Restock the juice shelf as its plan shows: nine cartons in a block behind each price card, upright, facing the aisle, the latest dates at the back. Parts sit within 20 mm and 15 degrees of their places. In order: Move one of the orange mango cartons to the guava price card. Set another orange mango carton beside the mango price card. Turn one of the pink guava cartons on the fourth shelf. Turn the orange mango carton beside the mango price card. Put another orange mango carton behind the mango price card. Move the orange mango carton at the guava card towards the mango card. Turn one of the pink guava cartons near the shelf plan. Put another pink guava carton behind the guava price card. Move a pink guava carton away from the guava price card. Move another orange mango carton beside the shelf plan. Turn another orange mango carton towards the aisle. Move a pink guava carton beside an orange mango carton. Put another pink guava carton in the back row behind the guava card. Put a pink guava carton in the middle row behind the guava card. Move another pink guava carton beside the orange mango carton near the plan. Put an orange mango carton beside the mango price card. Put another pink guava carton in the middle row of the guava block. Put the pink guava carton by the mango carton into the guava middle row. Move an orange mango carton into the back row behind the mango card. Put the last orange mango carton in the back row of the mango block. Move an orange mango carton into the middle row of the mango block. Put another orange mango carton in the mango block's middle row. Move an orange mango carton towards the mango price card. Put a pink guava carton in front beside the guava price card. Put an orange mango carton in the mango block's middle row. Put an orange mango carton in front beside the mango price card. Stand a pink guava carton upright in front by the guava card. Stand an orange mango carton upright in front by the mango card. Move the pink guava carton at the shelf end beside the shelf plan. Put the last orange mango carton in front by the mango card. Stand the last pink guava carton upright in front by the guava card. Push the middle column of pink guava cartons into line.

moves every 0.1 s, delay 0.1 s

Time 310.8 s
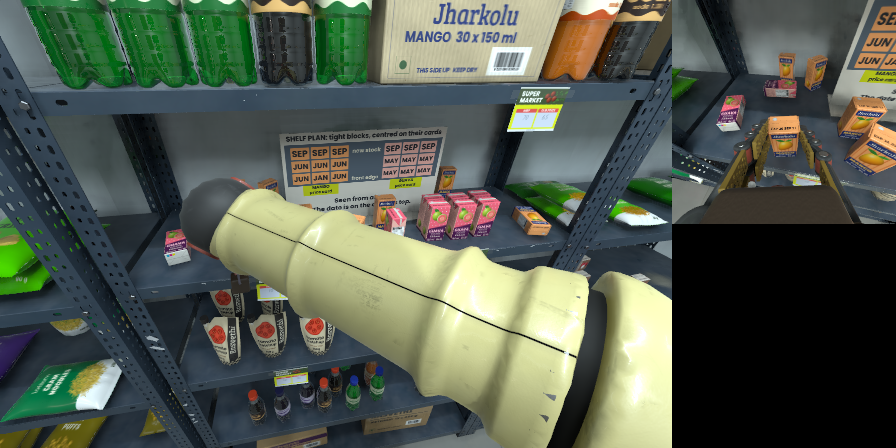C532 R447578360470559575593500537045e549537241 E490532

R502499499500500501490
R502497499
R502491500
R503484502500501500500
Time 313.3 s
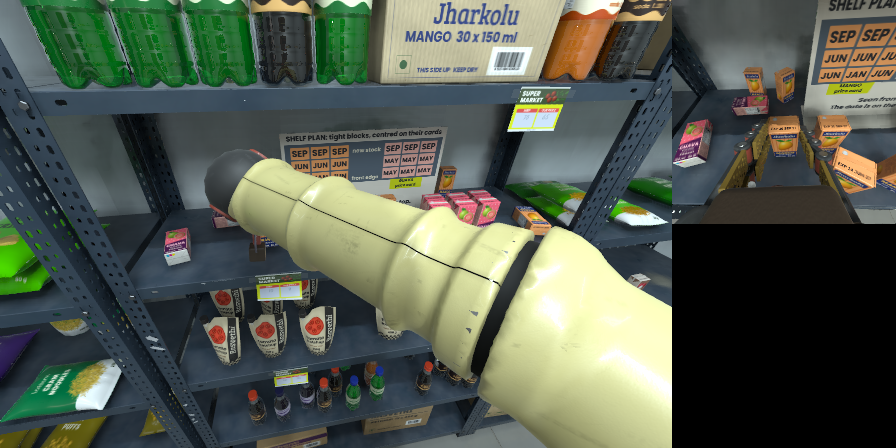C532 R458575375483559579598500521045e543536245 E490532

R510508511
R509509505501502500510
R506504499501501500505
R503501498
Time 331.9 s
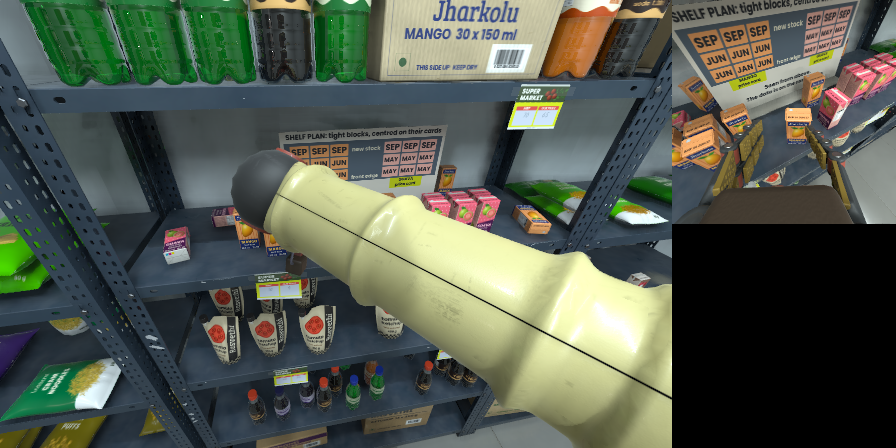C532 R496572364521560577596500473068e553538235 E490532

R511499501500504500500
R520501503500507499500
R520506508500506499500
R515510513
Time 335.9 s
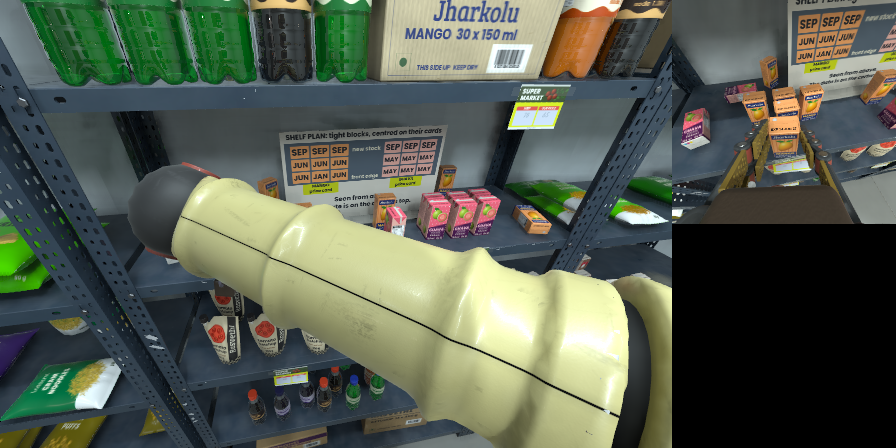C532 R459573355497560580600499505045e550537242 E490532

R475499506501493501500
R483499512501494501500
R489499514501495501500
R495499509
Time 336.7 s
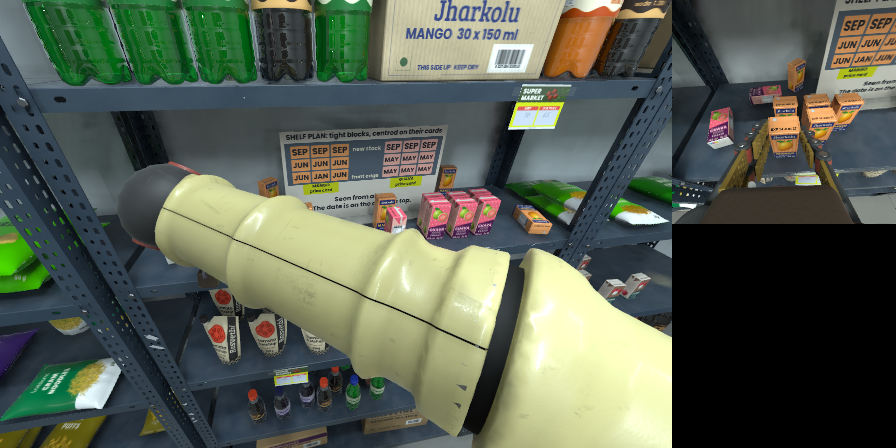C532 R448574361487559580599500516045e543537246 E490532

hold
hold
hold
R500502508501499500500
R499506516501498499500
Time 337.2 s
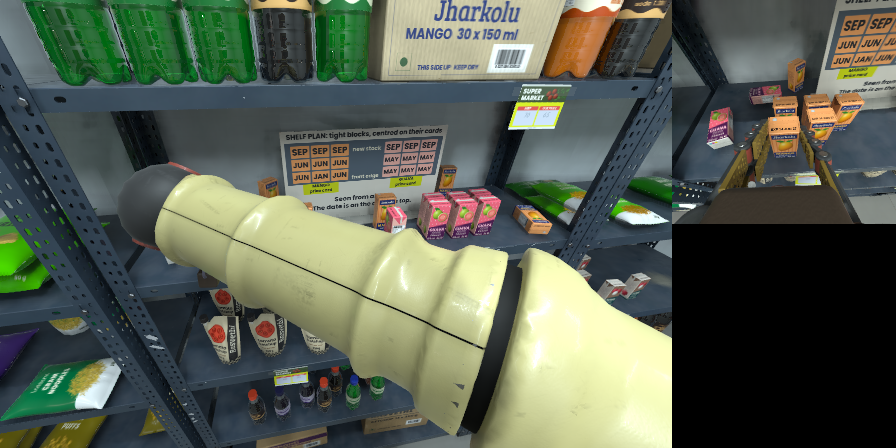C532 R448574361487559580599500516045e543537246 E490532

R501509516
R503507510501499500510
R504503503501499501505
R503501499500500500500
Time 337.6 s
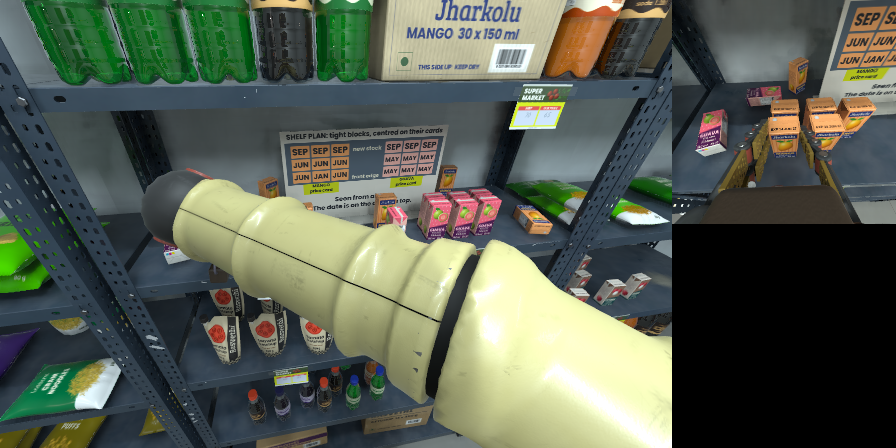C532 R447578367486558580598499518045e541537248 E490532

hold
hold
hold
hold
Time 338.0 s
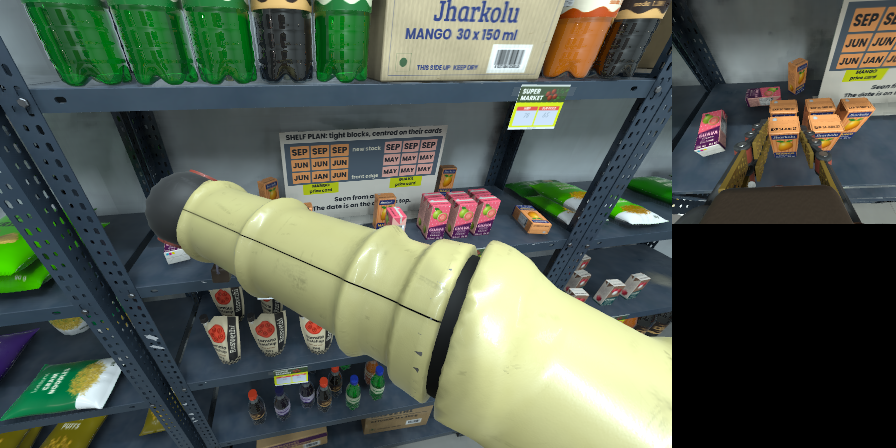C532 R447578367486558580598499518045e540537248 E490532

hold
hold
R502498499
hold
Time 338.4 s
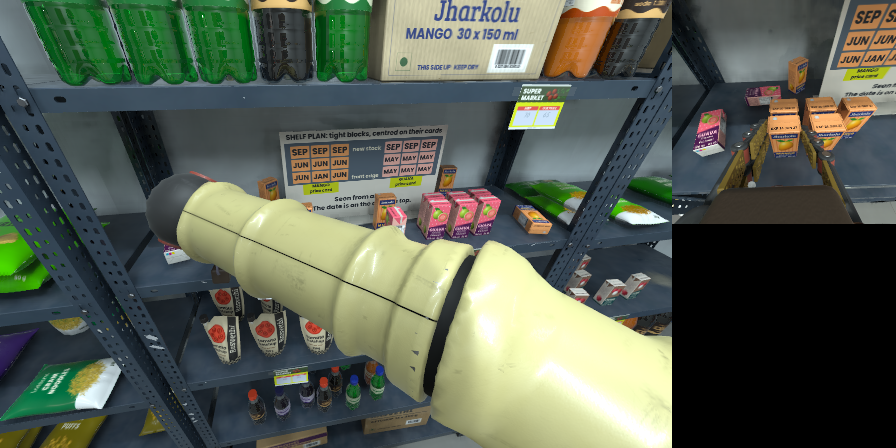C532 R447579367486558580598499518050e540537248 E490532

hold
hold
R502495494
R503491490
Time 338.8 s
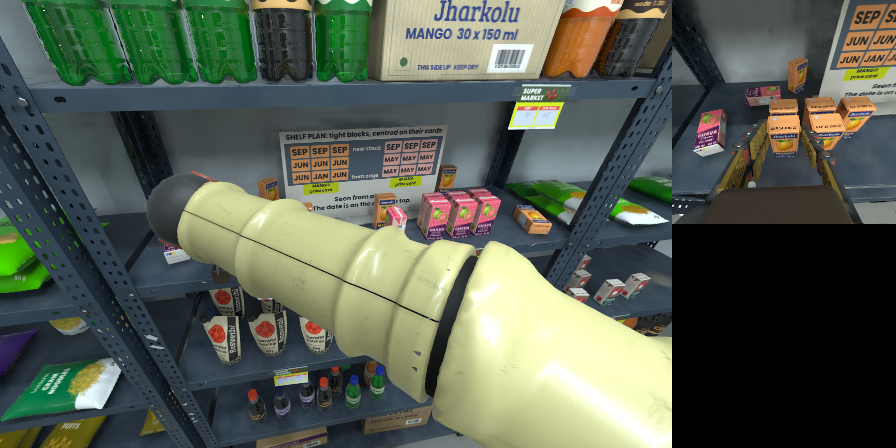C532 R448578367486558580598499518050e540537248 E490532

R503487486
R503487486500501500500
R500486493502503500500
R497485503503505501508
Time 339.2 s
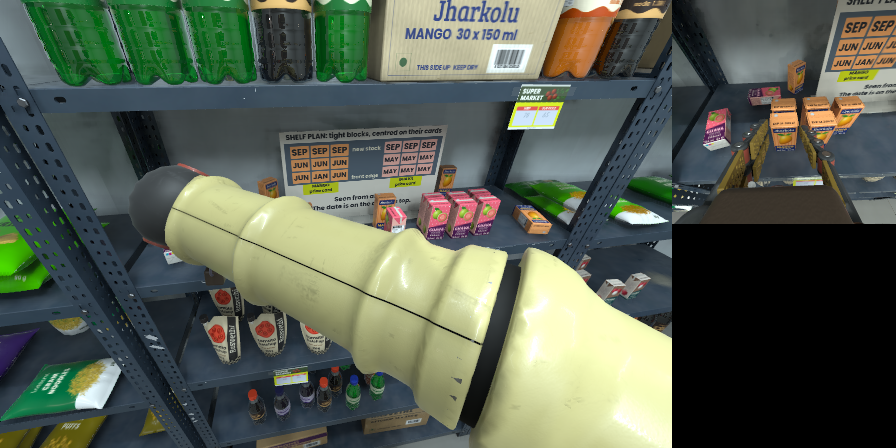C532 R448574362487558581599499516050e543537246 E490532

R493486515504508501500
R492486525506512501500
R491488534507515501500
R492490541507517501500
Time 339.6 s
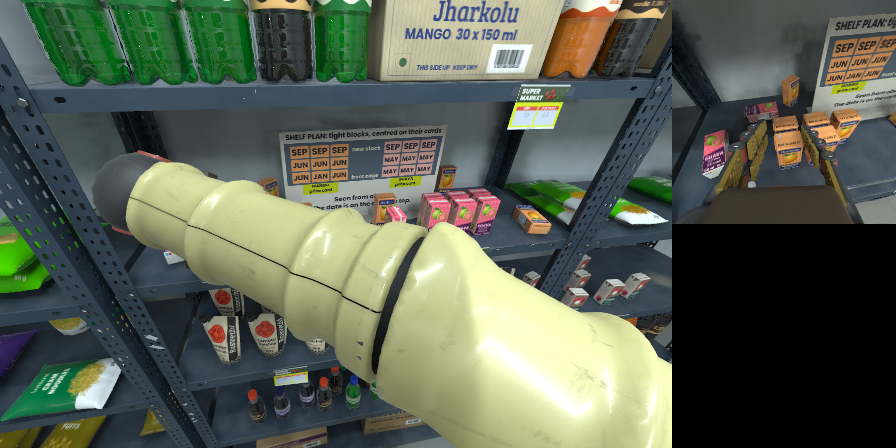C532 R445568370498552585600500502058e535537252 E490532

R496495545506518500500
R500500546505519499500
R503505545503519499500
R504508544502519499500
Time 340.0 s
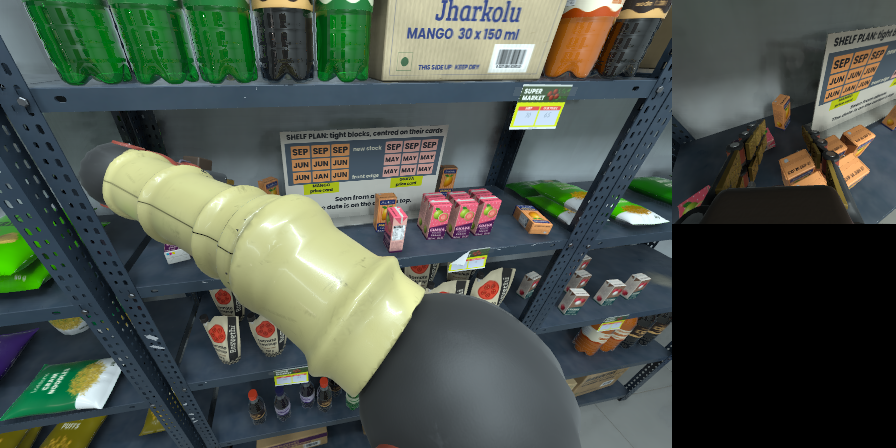C532 R443567390522547586597500475058e515542266 E490532

R504508542502519499500
R502507538501518499500
R500506528501514499500
R499505518502510499500
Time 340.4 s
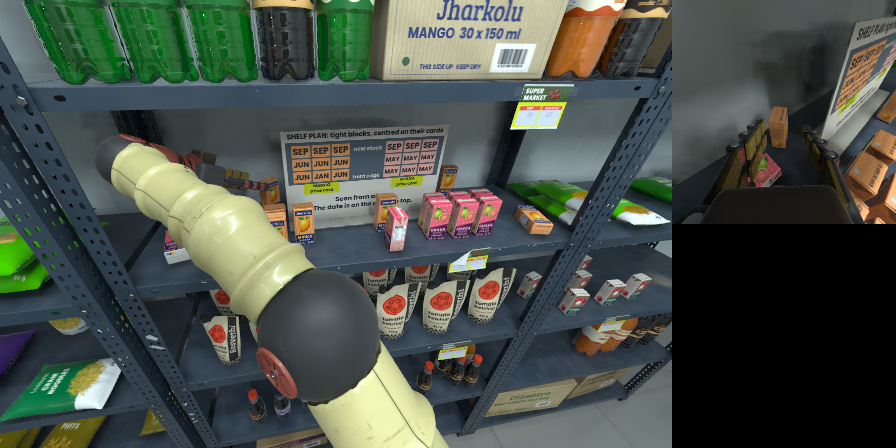C532 R443572407545547576586499450058e495555285 E490532

R501500507
R502498501501502500500
hold
hold
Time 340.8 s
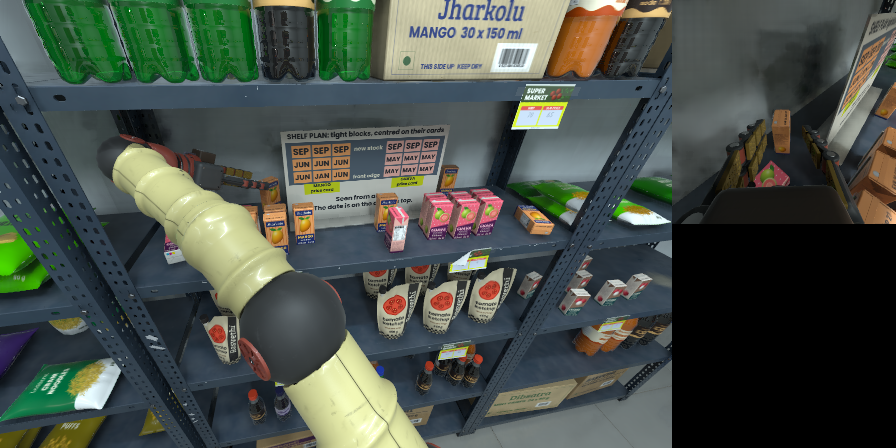C532 R443572410551546573582499443058e487562293 E490532

hold
hold
hold
hold
hold
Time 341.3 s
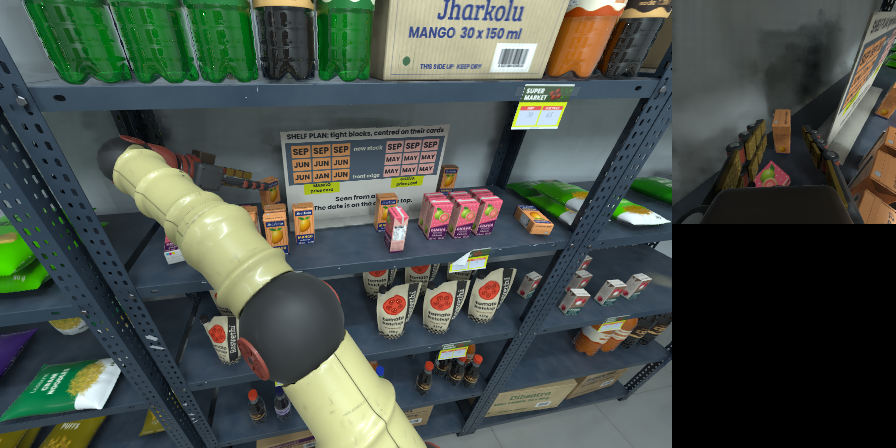C532 R443573410551545573582499443058e487562293 E490532

R501502503501503500500
R500506509502506499500
R503510514501506499500
R508510514
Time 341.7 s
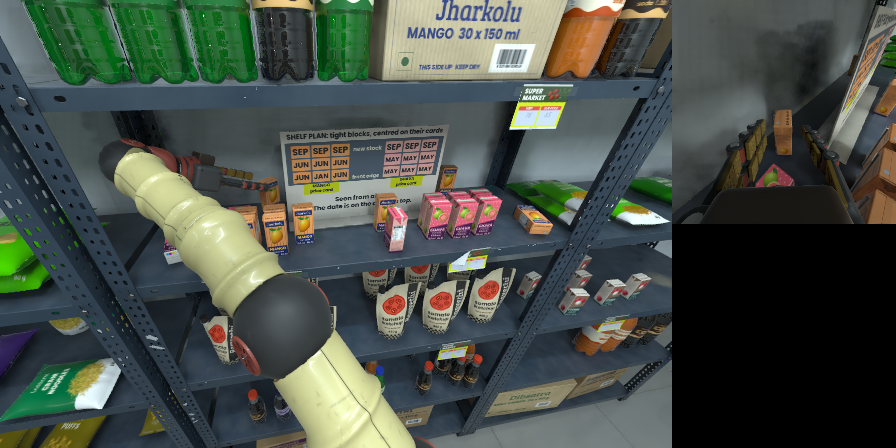C532 R442575413555544571579500439058e484566296 E490532

R512505510501501500500
R511502506
R506501503
hold
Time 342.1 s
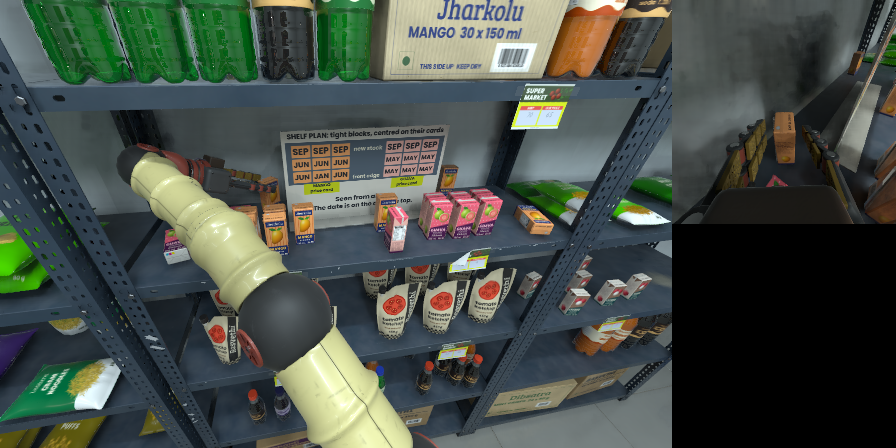C532 R446578418556543570578500437058e483569300 E490532

hold
R502498499500500500460
R503497498500500500460
R502498498500500500460
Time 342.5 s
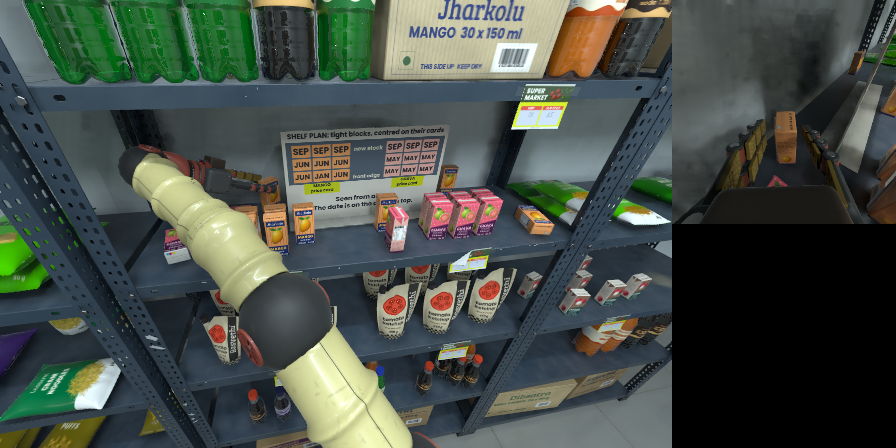C532 R446578418556543570578500437058e484569300 E490532

hold
R501499499500500500460
R502498499500500500460
R502498499500500500461
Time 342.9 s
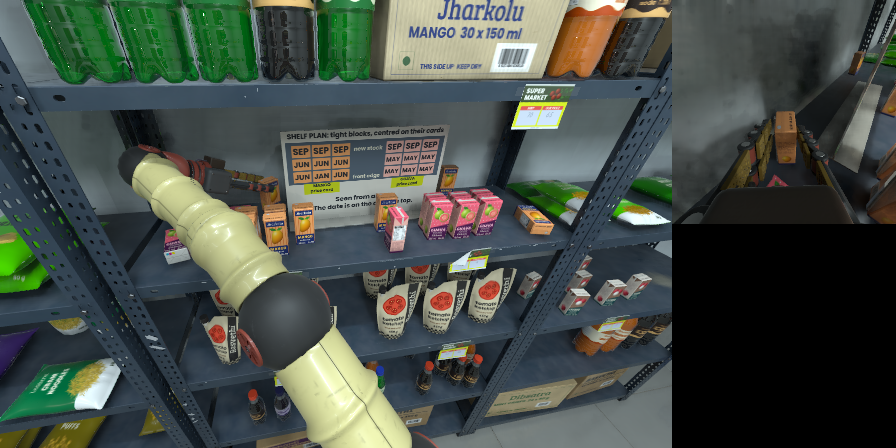C532 R446578418557543570578499437035e483569300 E490532

R502498499
hold
hold
R502497498
